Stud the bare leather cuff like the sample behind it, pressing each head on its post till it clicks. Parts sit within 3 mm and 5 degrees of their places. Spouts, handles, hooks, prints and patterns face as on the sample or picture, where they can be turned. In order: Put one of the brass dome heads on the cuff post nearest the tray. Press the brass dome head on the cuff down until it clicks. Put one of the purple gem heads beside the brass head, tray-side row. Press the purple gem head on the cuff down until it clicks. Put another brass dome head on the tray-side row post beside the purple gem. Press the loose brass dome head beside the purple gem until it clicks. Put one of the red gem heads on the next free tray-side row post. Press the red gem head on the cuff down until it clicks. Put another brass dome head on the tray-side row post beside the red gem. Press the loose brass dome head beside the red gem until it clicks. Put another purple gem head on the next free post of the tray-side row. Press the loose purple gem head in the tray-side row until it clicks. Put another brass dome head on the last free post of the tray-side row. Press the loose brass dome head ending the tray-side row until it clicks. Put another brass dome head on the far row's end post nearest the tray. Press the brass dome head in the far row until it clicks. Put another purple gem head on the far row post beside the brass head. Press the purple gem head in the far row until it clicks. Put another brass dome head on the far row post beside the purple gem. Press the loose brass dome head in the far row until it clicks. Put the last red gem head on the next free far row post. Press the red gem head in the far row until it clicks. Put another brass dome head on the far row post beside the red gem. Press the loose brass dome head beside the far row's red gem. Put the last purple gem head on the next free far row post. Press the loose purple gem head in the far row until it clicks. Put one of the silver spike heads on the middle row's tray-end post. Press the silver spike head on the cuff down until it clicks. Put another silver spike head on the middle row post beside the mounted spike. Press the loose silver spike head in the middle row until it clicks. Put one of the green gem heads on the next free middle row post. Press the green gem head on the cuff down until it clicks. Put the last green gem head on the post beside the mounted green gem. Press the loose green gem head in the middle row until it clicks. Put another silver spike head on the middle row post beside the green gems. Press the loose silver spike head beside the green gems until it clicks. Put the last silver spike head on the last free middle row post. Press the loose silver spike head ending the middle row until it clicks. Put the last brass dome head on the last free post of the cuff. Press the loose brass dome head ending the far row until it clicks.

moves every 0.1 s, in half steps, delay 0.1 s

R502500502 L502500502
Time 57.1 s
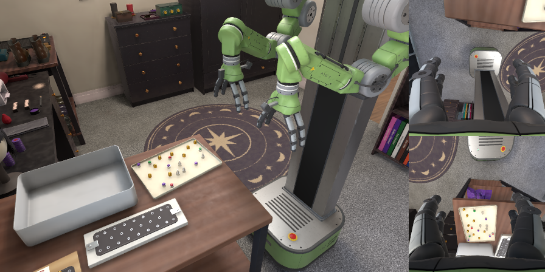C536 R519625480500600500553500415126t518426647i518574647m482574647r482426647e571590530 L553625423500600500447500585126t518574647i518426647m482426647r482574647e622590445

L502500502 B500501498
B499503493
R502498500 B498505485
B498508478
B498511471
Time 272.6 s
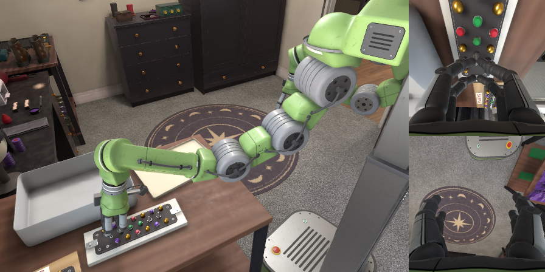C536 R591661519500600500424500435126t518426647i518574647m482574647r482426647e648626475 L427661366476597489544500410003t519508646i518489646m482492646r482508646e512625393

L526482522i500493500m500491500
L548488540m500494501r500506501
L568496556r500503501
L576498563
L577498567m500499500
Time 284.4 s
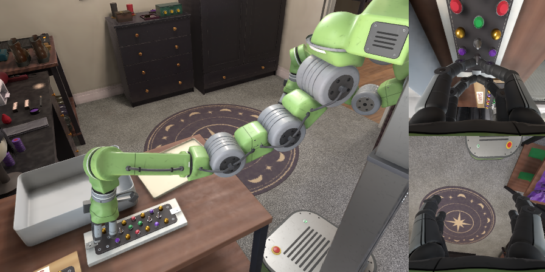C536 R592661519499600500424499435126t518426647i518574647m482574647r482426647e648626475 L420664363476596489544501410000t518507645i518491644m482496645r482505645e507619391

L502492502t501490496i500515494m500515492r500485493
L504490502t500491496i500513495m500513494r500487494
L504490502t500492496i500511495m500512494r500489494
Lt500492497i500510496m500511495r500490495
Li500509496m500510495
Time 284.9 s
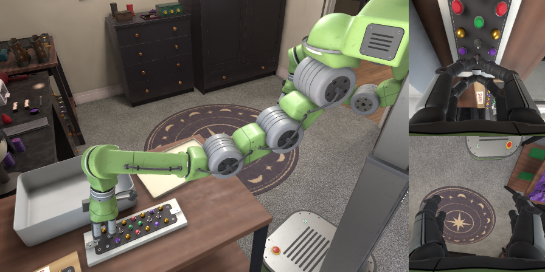C536 R591661519500600500424500435126t518426647i518574647m482574647r482426647e648626475 L420664363477597489544500410001t518509646i518492645m482495646r482506646e507619392

Lt500492497r500491496
hold
Li500509497m500509496
hold
hold
hold
Li501508496
L504496502i501508496
L504494502i501508496
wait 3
Lt500496498i500504498m500505498r500495498
L504494500t500501500i500500501m500501500r500499500
Li500499500m500499500r500501500
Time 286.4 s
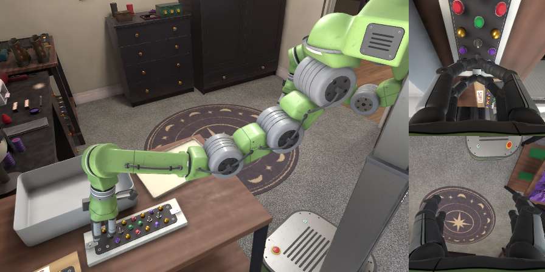C536 R591661519500600500424500435126t518426647i518574647m482574647r482426647e648626475 L420663363477597488544500410000t518508646i518492646m482495646r482506646e507619392

L504494500t500502500i500498500m500498500r500502500
L504488500t500502500i500497500m500498500
L504480502t500505500i500495500m500494500r500505500
L513480509t500510500i500489500m500488500r500510500
L526482518t500511500i500488500m500486500r500513500
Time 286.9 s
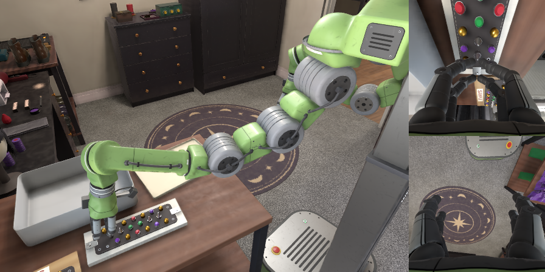C536 R591661519500600500424500435126t518426647i518574647m482574647r482426647e648626475 L420660364477597488545500410006t518512646i518489646m482492646r482509646e507618392

L550488535
L569494552
L578500559
L578500559
L578500559
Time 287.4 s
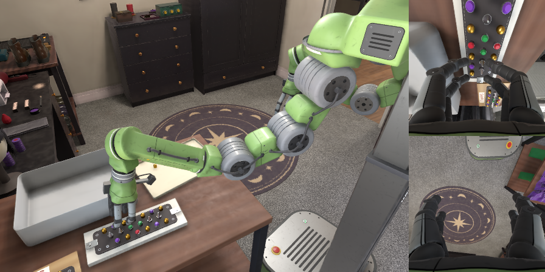C536 R591661519500600500424500435126t518426647i518574647m482574647r482426647e648626475 L434658374476596488544500410029t518522646i518478646m482478646r482522646e518628398

L574500561
L557502571
L538502583
L513508589
L491510591
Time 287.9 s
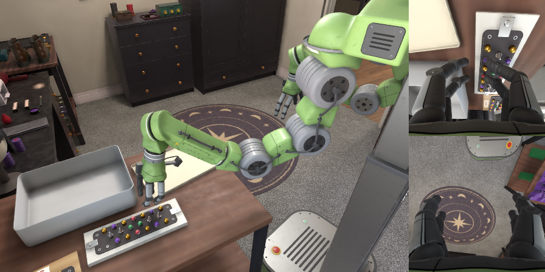C536 R591661519500600500424500435126t518426647i518574647m482574647r482426647e648626475 L450658393476596488544500410029t518522646i518477646m482478646r482522646e532635407

L483510594
L483506594
L485502594
L485500594
L485500592502502502500
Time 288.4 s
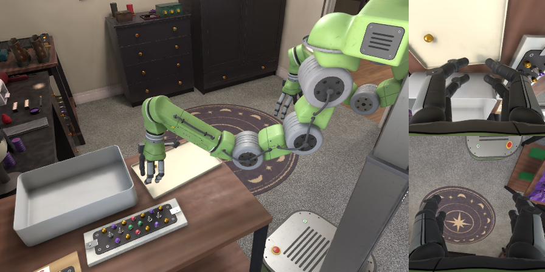C536 R591661519500600500424500435126t518426647i518574647m482574647r482426647e648626475 L445661416477597488545499411029t518522646i518477646m482478646r482522646e528635417

L485500590
L489504573
L493506551
L498504524500502500500
hold
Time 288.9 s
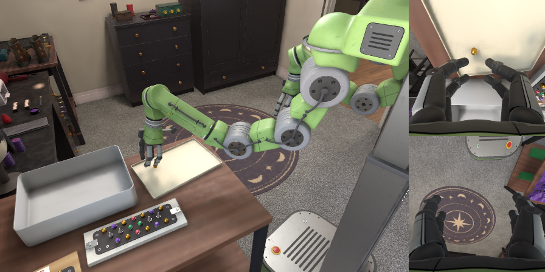C536 R591661519500600500424500435126t518426647i518574647m482574647r482426647e648626475 L441662439477597488544500410029t518522646i518477646m482478646r482522646e523632426

hold
L502496498
hold
hold
hold
L502498500
